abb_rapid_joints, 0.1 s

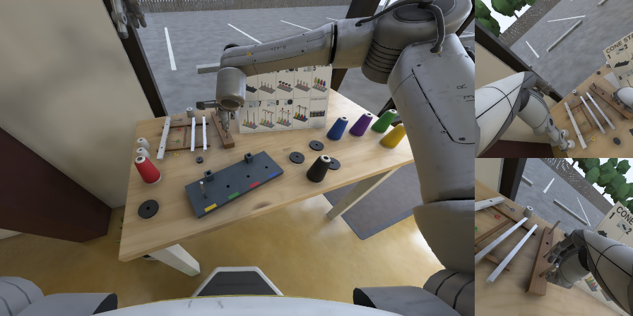R joints 104 36 -93 91 -113 63 -99, 653 37 91, 5 0 -100, 99 10 5, 18, tips 16 34 134, 26 67 135, 7 68 135, -11 43 71. L joints 104 70 -57 113 88 -102 75, 596 226 411, 0 -1 -100, -98 -18 0, 104, tips 9 10 133, 25 -112 135, 6 -113 135, -11 -113 131. Torso joints 579. Base. Camera 135 0 476, 67 -1 -75, -2 -100 0
T_ROB_R: MoveAbsJ [104.4,35.9,-92.9,91.4,-112.6,63.2,-98.6], vmax, fine, tool0;
T_ROB_R: g_MoveTo 17.7;
T_ROB_R: Set_thumb [15.8,33.9,134.0];
T_ROB_R: Set_index [25.6,67.5,135.4];
T_ROB_R: Set_middle [6.9,68.1,135.2];
T_ROB_R: Set_ring [-10.8,43.3,71.2];
T_ROB_L: MoveAbsJ [104.4,70.2,-57.0,112.9,87.6,-102.2,75.1], vmax, fine, tool0;
T_ROB_L: g_MoveTo 103.7;
T_ROB_L: Set_thumb [8.8,10.0,133.1];
T_ROB_L: Set_index [24.9,-112.5,134.8];
T_ROB_L: Set_middle [6.5,-112.6,135.3];
T_ROB_L: Set_ring [-11.3,-113.2,131.3];
Set_torso [579.2];
Set_base [0.0,0.0,0.0];

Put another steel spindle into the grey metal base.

T_ROB_R: g_MoveTo 14.6;
T_ROB_R: Set_thumb [15.8,35.9,134.0];
T_ROB_R: Set_index [25.6,64.5,135.4];
T_ROB_R: Set_middle [6.9,65.1,135.2];
T_ROB_R: Set_ring [-10.8,43.5,70.8];
